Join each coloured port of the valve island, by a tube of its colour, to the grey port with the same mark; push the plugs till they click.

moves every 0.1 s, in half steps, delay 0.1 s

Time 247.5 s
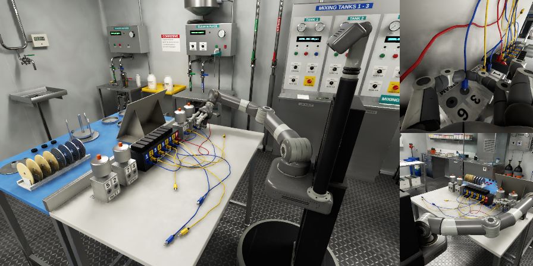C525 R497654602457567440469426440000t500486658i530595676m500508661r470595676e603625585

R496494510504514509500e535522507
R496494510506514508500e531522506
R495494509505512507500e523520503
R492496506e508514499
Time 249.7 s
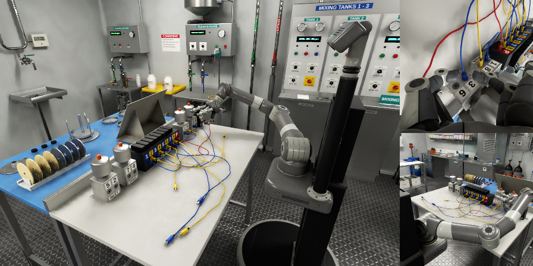C525 R506643604444574462451434444024t500475658i530624657m500523660r470625657e627623585

R532478478513528484500
R535484474512528482500
R534486472512528482500
R532490473512528482500
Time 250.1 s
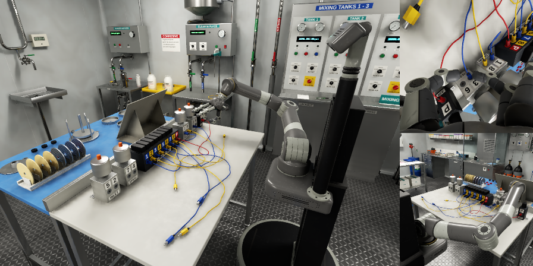C525 R514638599449584482431447451024t500475658i530624657m500523660r470625657e637614582

R532494473512528482500e524454481
R534496472512528482500e520456481
R534500472512526482500
R534502472512528482500
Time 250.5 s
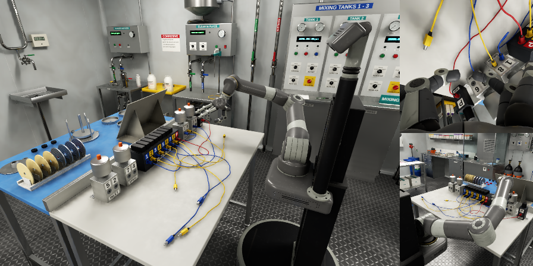C525 R521637594458591501415461464024t500475658i530624657m500523660r470625657e643603578

R533506475512528482500
R531512476512528482500
R529516477512528482500
R529520477512528482500e485458480
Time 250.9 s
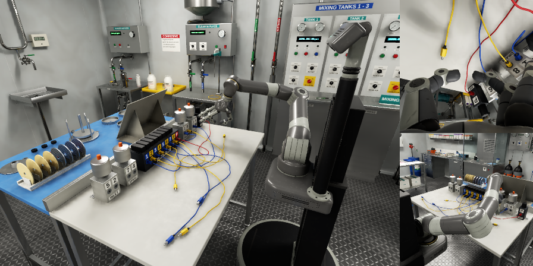C525 R529639588473595517405476482024t500475658i530624657m500523660r470625657e645591572

R527524477512528482500e476462484
R523530484512526482500
R521538487511524485500
R521544487510520487500
